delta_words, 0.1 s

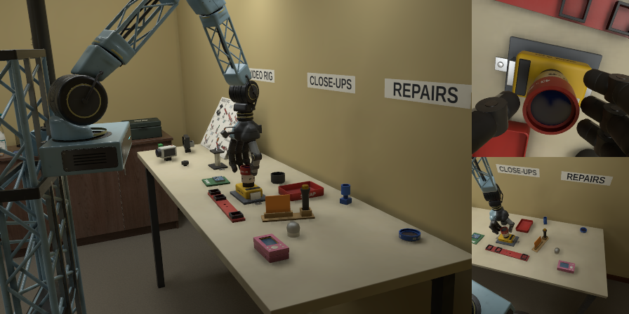R 18 448 1695, 0 100 -1, -49 1 87, 64, tips 0 -44 176, 30 42 178, 0 43 178, -30 42 178. Base. Camera 564, -1 23 97, 100 6 0

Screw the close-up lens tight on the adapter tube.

R right 1 tipaway 1 ccw 26 open 1t500499500i500500500m500500500r500500500 B500500500
